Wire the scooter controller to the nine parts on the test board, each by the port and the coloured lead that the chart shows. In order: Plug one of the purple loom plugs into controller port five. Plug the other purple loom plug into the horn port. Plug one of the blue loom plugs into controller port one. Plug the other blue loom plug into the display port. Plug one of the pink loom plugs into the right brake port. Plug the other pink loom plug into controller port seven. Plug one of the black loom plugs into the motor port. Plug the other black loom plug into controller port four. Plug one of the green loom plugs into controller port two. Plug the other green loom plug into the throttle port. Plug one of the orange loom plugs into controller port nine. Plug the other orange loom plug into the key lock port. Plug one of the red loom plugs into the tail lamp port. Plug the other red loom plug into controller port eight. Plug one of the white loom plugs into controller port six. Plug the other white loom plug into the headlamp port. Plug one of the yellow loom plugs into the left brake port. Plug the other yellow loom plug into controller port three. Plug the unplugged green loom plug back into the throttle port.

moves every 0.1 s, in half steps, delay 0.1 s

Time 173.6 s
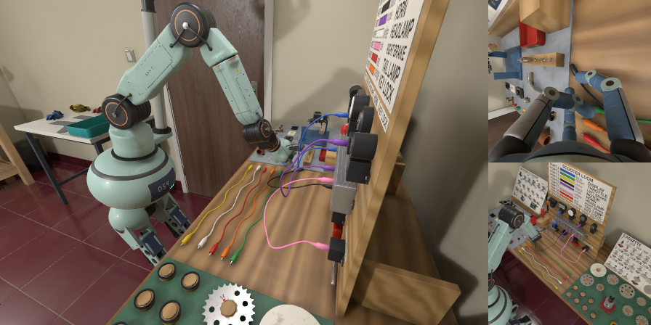C528 R548608446562570536440572465029t500529602i517509647m483510647e467488430

R525526510500512500500
R514526505
R506522502500504498500
R502518500
R498516500
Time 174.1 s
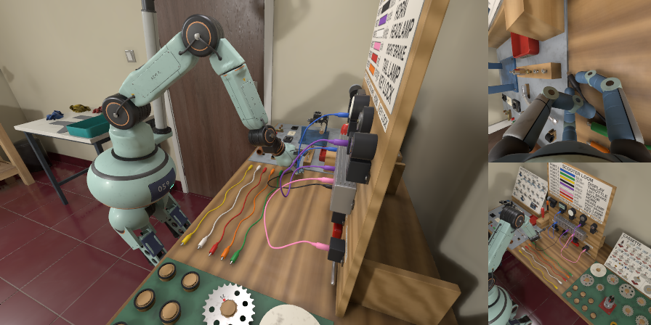C528 R554614448565570531437572470029t500529602i517509647m483510647e472494432

R498512500
R500506500i500502501
Ri499505501m500505501
Ri499508502m500507502
Ri499511502m501510502
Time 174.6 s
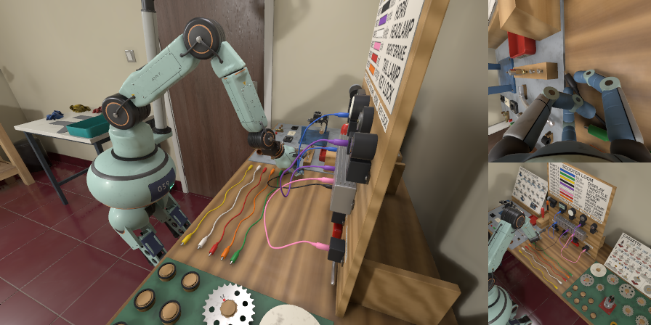C528 R554616448565569531438572470027t500529602i517507646m483507646e473496432

R500506502i500512502m501511502
R500510502i500513502m501512502
hold
hold
Ri484491493m515491493
Ri484491492m516490492
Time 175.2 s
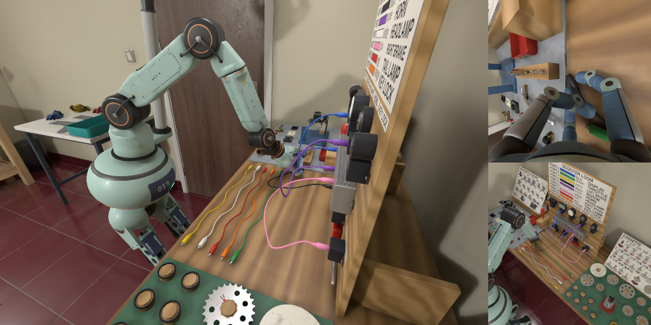C528 R554616448566569531438573470029t500529602i516509647m484510647e473495432

Rm514492493
Ri490500496m510499496
hold
hold
Ri491501497
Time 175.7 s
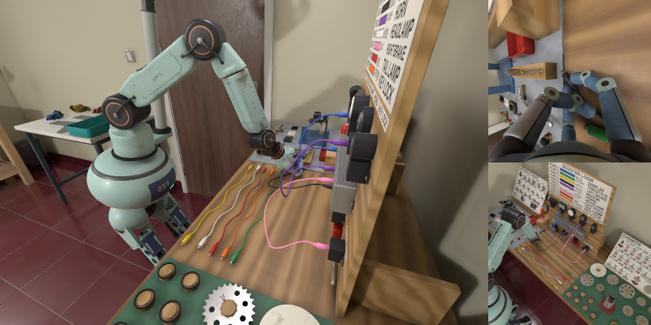C528 R554617448565569531438572470020t500529602i512503645m488503645e473496432

hold
hold
hold
hold
hold
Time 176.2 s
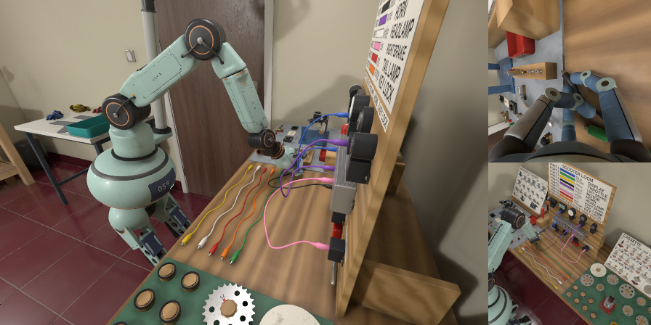C528 R554617448565569531438572470020t500529602i512503645m488503645e473496432

hold
Ri502502500m498502500
Ri508505499m492505499
Ri508505499m492505499
Ri508505498m492505498
Ri510507500m490507500
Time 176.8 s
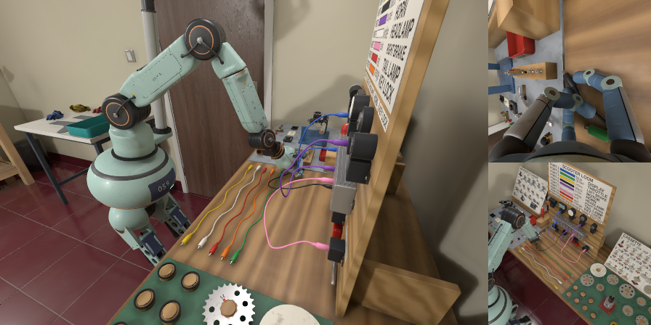C528 R554617448565569531438572470027t500529602i517505643m483506643e473496432

Rt500500499i510508502m490507502
Rt500499498i508507505m492507505
hold
hold
Ri491497502m509497502
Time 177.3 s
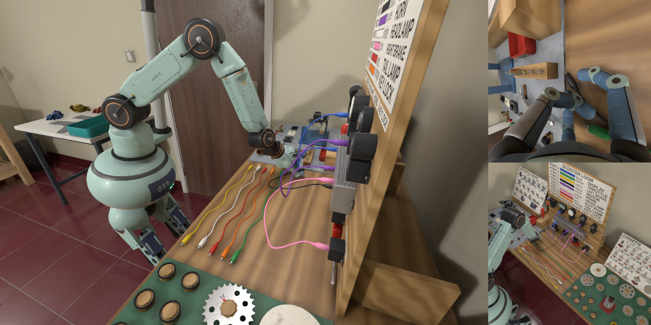C528 R554616448565569531438572470035t500528600i523508644m477509644e473496432

Rt500500501i490497501m510498501
Rt500501502i490498502m511499502
R502502500i490500499m511500499
R500486500i495503499m506503499
R496468498i500505497m501505497
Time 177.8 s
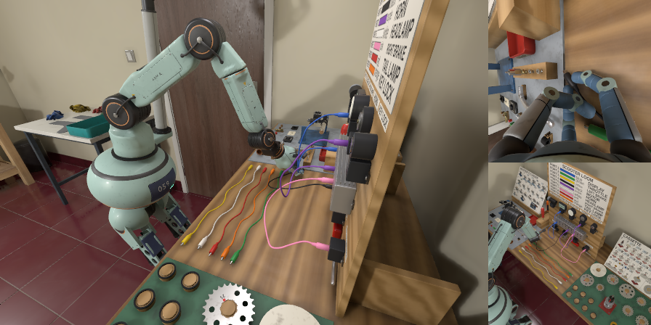C528 R554616448565569531437572470022t500528602i513505646m488505646e473496432

R469456484
R446454472
R460472479i506498500m492498500
R485490493t500500499i510496502m488495502
Ri508497502m490496502
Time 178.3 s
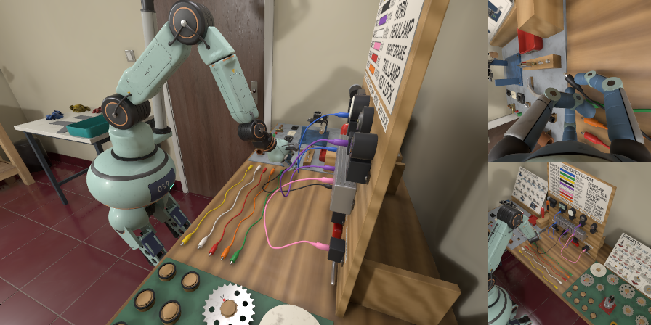C528 R546607444565569531438572470027t500529602i517508644m484508644e466486430

Ri501501502m499501502
Ri496503501m505504501
Rt500500501i495503501
Ri496502500
Rm502501501
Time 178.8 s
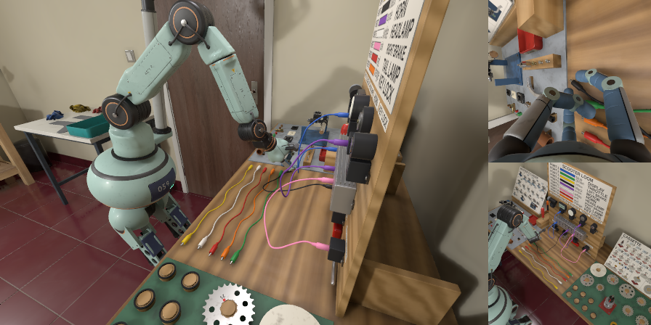C528 R546607444565569531438572470030t500529602i518509646m482509646e465486430

hold
hold
R499508508500494500500
R495516514500488500500
R495524514500486500500
R495528512500486500500
